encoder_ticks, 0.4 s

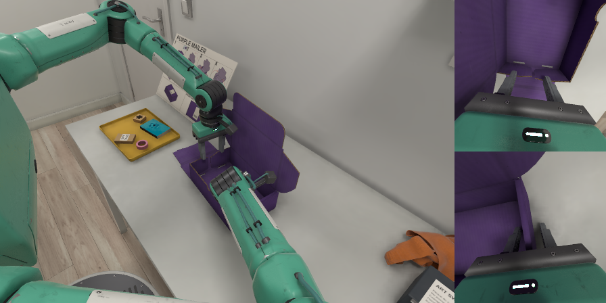R joints 77 33 -104 107 44 -66 83, 596 -96 20, 46 6 -89, 10 -100 -2, 42. L joints 95 33 -113 100 90 -69 -20, 577 144 81, 1 0 -100, -100 -6 -1, 59. Torso joints 640. Base. Camera 294 -460 660, 37 66 -65, 88 -47 2
2926,2420,859,3261,2553,1300,2991,42,3127,2421,761,3184,3071,1262,1818,59,640,0,0,2048

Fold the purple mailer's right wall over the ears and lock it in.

2951,2434,875,3335,2546,1235,3022,46,3167,2462,760,3217,3105,1240,1956,59,640,0,0,2048
